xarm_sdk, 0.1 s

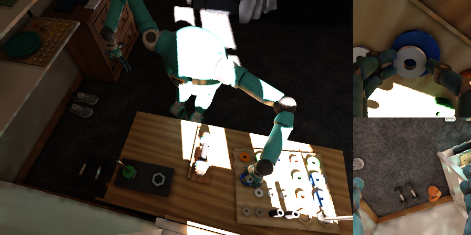R 225 -435 190, 0 -1 -100, 0 100 -1, 126, tips 0 -75 146, 12 74 147, -12 74 147. L 390 612 54, 0 0 -100, -52 -85 0, 37, tips 0 26 146, 12 -28 146, -12 -28 146. Base. Camera 775 450 1181, -37 -30 -88, -56 83 -4
right.set_servo_cartesian([224.5, -434.9, 190.0, -179.4, -0.2, 180.0])
right.set_gripper_position(850)
right.move_thumb(0.0, -74.9, 145.6)
right.move_index(11.5, 73.7, 146.7)
right.move_middle(-11.5, 73.7, 146.7)
left.set_servo_cartesian([390.4, 612.4, 54.2, -180.0, 0.3, -31.4])
left.set_gripper_position(248)
left.move_thumb(0.0, 26.1, 145.6)
left.move_index(11.5, -27.6, 146.4)
left.move_middle(-11.5, -28.1, 146.3)
base.move(0.0, 0.0, 0.0)

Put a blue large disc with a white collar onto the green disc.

right.set_servo_cartesian([224.9, -434.8, 189.9, -179.4, -0.3, 180.0])
right.move_index(11.5, 73.6, 146.8)
right.move_middle(-11.5, 73.6, 146.8)
left.set_servo_cartesian([387.0, 611.8, 54.5, -180.2, 0.3, -31.3])
left.set_gripper_position(145)
left.move_thumb(0.0, 15.5, 142.9)
left.move_index(11.5, -18.7, 144.3)
left.move_middle(-11.5, -19.6, 144.4)
